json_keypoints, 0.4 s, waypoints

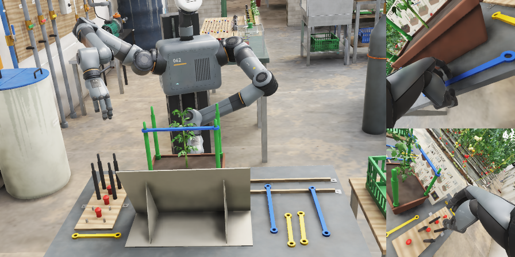R 496 -410 345, -2 1 -100, 99 17 -2, 29, tips 17 24 123, 26 70 125, 6 70 124, -13 40 67. L 427 -84 11, 0 0 -100, -100 10 0, 15, tips 17 -25 108, 26 -69 111, 6 -43 74, -13 -40 66. Base. Camera 2014 -355 910, -90 16 -40, 21 97 -8
{"right": {"points": [498.8, -411.4, 464.8, 472.0, -414.5, 345.3, 520.6, -406.2, 344.3], "thumb": [17.2, 23.9, 123.2], "index": [25.6, 69.6, 125.0], "middle": [5.6, 69.8, 124.3], "ring": [-13.1, 40.0, 66.6]}, "left": {"points": [427.2, -84.8, 131.3, 409.7, -82.6, 11.3, 444.5, -85.9, 11.2], "thumb": [17.0, -24.7, 107.7], "index": [25.9, -69.0, 110.6], "middle": [5.6, -43.5, 74.3], "ring": [-13.1, -40.5, 66.4]}, "base": [0.0, 0.0, 0.000]}

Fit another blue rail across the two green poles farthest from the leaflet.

{"right": {"points": [498.6, -410.7, 465.0, 471.6, -413.9, 345.5, 520.6, -405.6, 344.6], "thumb": [17.2, 23.1, 123.3], "index": [25.5, 69.9, 124.6], "ring": [-13.2, 40.2, 66.4]}, "left": {"points": [449.7, -55.0, 135.4, 432.2, -52.8, 15.5, 466.9, -56.1, 15.4], "thumb": [16.9, -24.7, 108.2], "index": [25.9, -67.9, 109.6], "middle": [5.6, -43.6, 73.9], "ring": [-13.2, -40.4, 66.5]}, "base": [-0.2, 0.0, 0.000]}
